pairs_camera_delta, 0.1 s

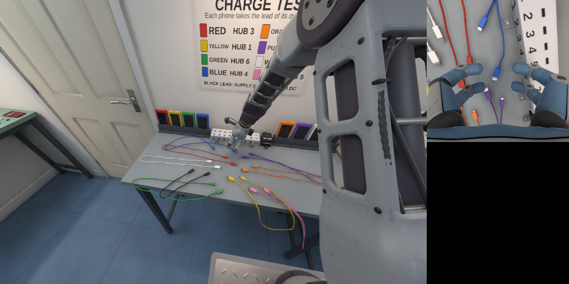R 106 6 744, -21 58 79, 39 -69 61, 45, tips 19 -31 130, 18 31 131, -18 31 131, -18 -31 130. Base. Head 9 42. Camera 1415, 0 -74 -67

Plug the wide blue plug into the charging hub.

position x=+2 y=+4 z=+8 rotation rx=-1.6 ry=+7.4 rz=+11.9 grip=-1 thumb thumb_x=+0 thumb_y=+0 thumb_z=+0 index index_x=+0 index_y=+0 index_z=+0 middle middle_x=+0 middle_y=+0 middle_z=-1 ring ring_x=+0 ring_y=+0 ring_z=+0 | base forward=+0 left=+0 turn_left=+0.0 | head pan=-0.1 tilt=+0.0
